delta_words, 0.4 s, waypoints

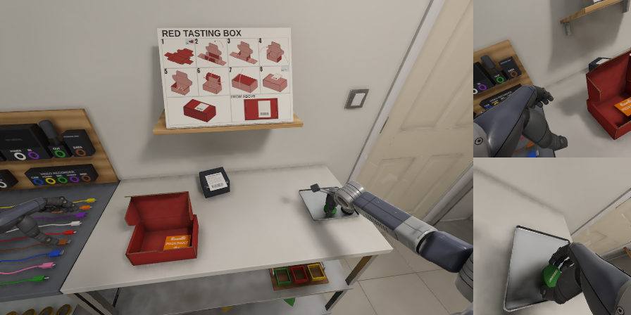R 389 637 524, 1 100 3, 39 -3 92, 48, tips 15 15 124, 21 77 125, 4 79 125, -13 74 121, -27 77 109. L -485 459 321, 34 92 21, 5 20 -98, 80, tips 15 0 125, 21 -94 125, 4 -94 125, -13 -94 122, -27 -94 107. Base. Head -7 36. Camera 1477, 0 58 81, 100 0 0

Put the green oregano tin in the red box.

R left 8 up 43 near 3 tipaway 0 close 20t500515498i500491499m500493499r500496500l500496500 L right 0 tipright 1 close 1t500500500i500500500m500500500r500500500l500499500 B500501500
